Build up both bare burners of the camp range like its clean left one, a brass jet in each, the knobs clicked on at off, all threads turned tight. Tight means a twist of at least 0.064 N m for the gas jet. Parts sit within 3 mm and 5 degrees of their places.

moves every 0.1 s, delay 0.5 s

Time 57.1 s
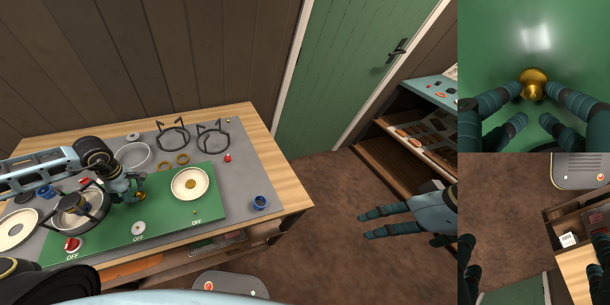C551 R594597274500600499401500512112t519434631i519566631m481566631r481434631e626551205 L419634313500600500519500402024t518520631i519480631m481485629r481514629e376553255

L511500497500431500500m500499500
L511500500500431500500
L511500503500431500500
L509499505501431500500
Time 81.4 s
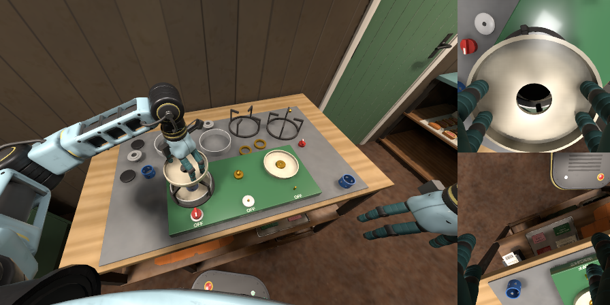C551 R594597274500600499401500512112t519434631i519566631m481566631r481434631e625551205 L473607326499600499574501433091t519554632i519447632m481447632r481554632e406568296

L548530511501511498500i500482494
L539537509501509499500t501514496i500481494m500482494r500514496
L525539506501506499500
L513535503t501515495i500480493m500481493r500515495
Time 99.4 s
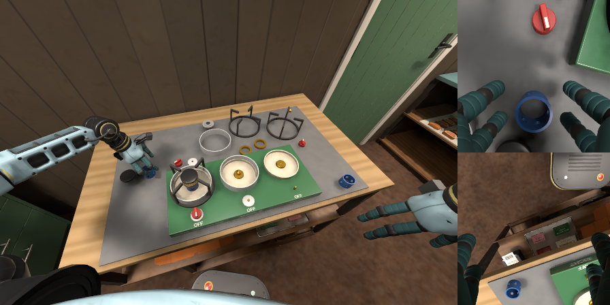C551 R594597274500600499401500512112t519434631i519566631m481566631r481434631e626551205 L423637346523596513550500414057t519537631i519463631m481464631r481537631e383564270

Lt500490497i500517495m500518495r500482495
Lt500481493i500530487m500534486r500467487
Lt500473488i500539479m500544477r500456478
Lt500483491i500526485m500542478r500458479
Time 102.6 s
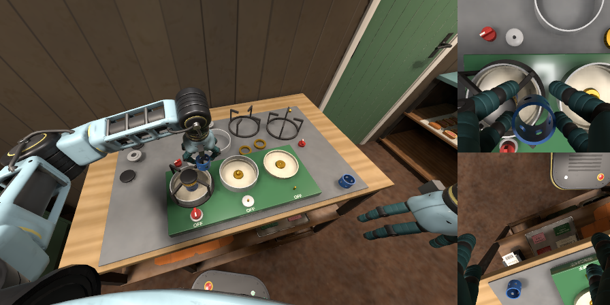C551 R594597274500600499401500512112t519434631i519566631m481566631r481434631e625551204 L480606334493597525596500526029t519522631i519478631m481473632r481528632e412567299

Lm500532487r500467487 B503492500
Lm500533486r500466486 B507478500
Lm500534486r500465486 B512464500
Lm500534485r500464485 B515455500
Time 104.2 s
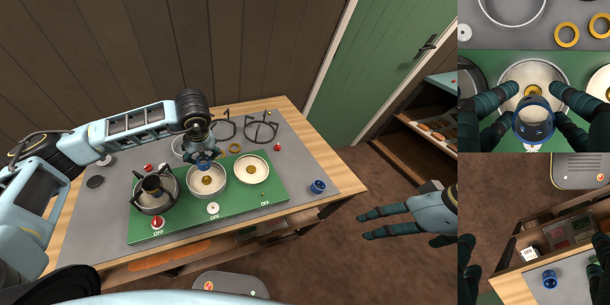C551 R594597274500600500401500512112t519434631i519566631m481566631r481434631e626551205 L480606334494597525596499527029t519522631i519478631m481473632r481528632e412567300

hold
hold
hold
L499508499
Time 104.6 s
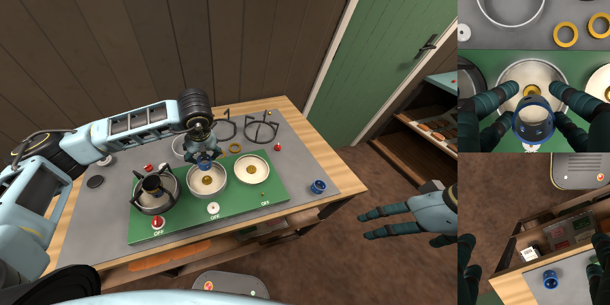C551 R594597274500600499401500512112t519434631i519566631m481566631r481434631e625551204 L480606334493597525596500527029t519522631i519478631m481473632r481528632e412567299

L499517499
L498528499
L498534499
L498538499
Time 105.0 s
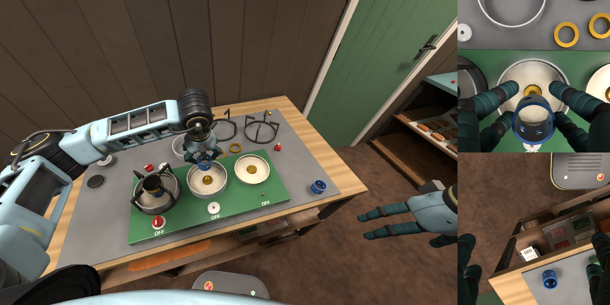C551 R594597274500600499401500512112t519434631i519566631m481566631r481434631e625551205 L481606334493597525596500527029t519522631i519478631m481473632r481528632e412567300

L498538499
L499533499
L499526499
L499518499
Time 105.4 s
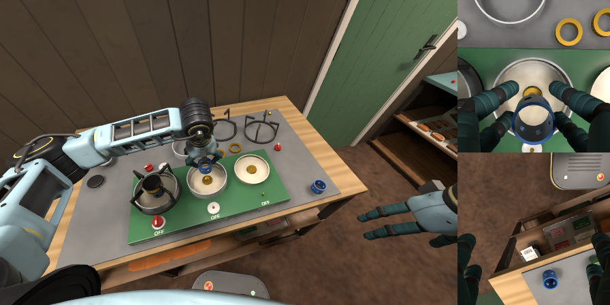C551 R594597274500600499401500512112t519434631i519566631m481566631r481434631e625551205 L480614334493597525596500527029t519522631i519478631m481473632r481528632e412570298

L499513498
L499509498
L499507499
hold
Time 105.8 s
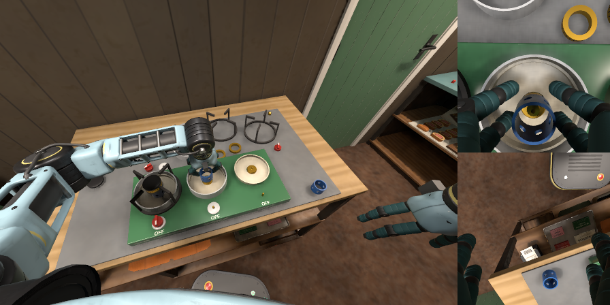C551 R594597274500600499401500512112t519434631i519566631m481566631r481434631e625551205 L480627334493597525596500527029t519522631i519478631m481473632r481528632e411575296

hold
hold
Lt500513500i500487500m500530486r500469486
Lt500522500i500478500m500521492r500478492
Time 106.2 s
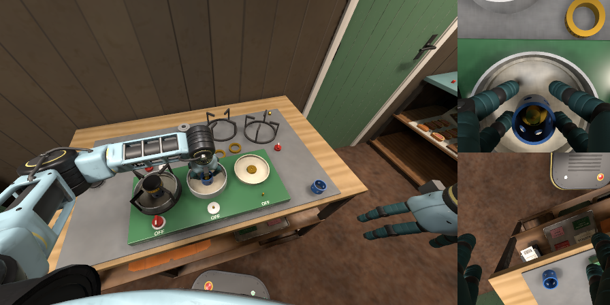C551 R594597274500600499401500512112t519434631i519566631m481566631r481434631e625551205 L480631334493597525596500527029t519522631i519478631m481473632r481528632e411576296

Lm500518493r500481493
Lm500516494r500484494
Lm500513495r500487495
Lt500501500i500498500m500510496r500490496
Lm500508498r500493498
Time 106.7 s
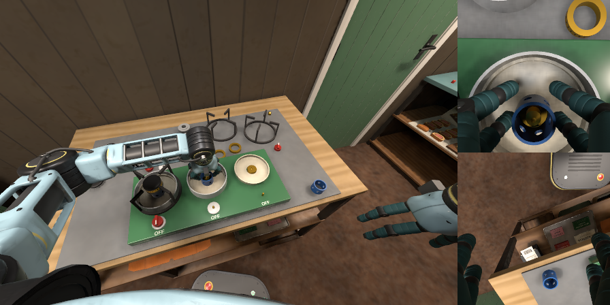C551 R594597274500600499401500512112t519434631i519566631m481566631r481434631e625551205 L480631334493597525596500527040t519529631i519472631m481472631r481528631e411576296

Lm500505499r500495499
Lm500502500r500498500
Lm500499500r500501500
Lm500497501r500504501
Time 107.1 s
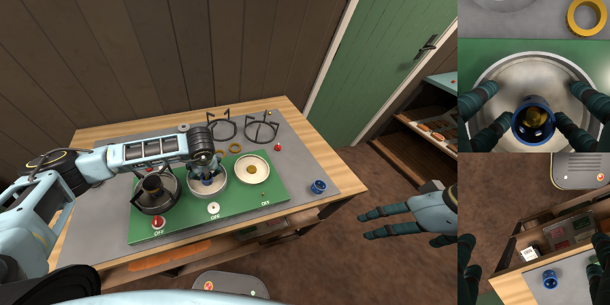C551 R594597274500600499401500512112t519434631i519566631m481566631r481434631e625551205 L480631334493597525596500527071t519544631i519456631m481472630r481528630e411576296

Lm500494501r500506501
Lm500492501r500509501
Lm500489501r500511501
Lm500491500r500509500
Lm500493500r500506500
hold
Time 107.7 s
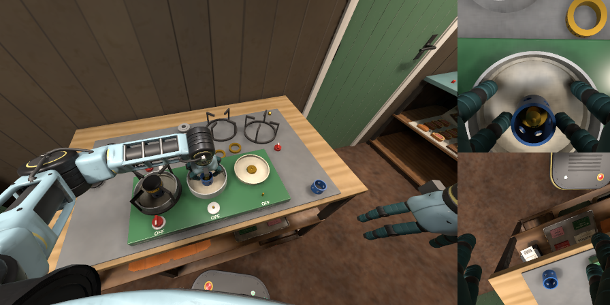C551 R594597274500600499401500512112t519434631i519566631m481566631r481434631e625551205 L480631334493597525596500527072t519544631i519456631m481469630r481531630e411576296

Lr500502500
L499493499
L498482499
L492468501
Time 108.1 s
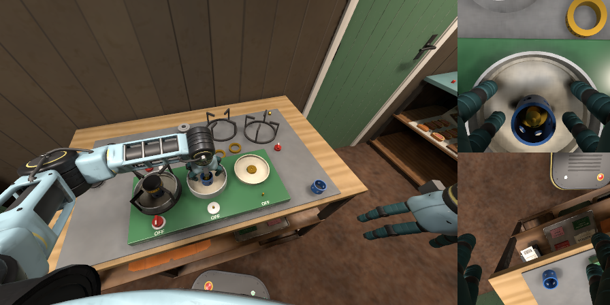C551 R594597274500600499401500512112t519434631i519566631m481566631r481434631e625551205 L480631334493597525596500527072t519544631i519456631m481459631r481542631e411576296

L483456504
L469454506t500499500
L456458510
L444469512
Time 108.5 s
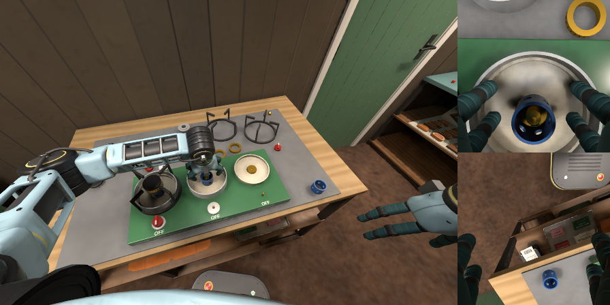C551 R594597274500600499401500512112t519434631i519566631m481566631r481434631e625551205 L480629334493597525596500527072t519544631i519456631m481456631r481544631e411576296

L437481514
L434490515
L433497515
L433503515
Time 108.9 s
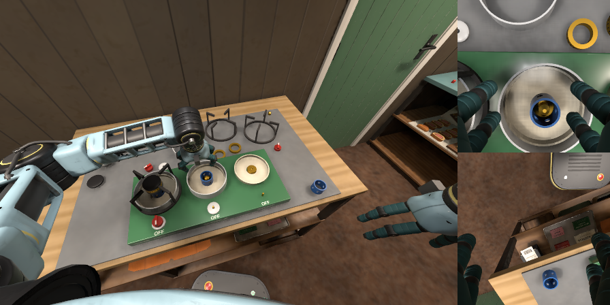C551 R594597274500600499401500512112t519434631i519566631m481566631r481434631e625551205 L469612337494596526596499526072t519544631i519456631m481456631r481544631e404569294

L433507514
L434509515
L434511514
L435513515
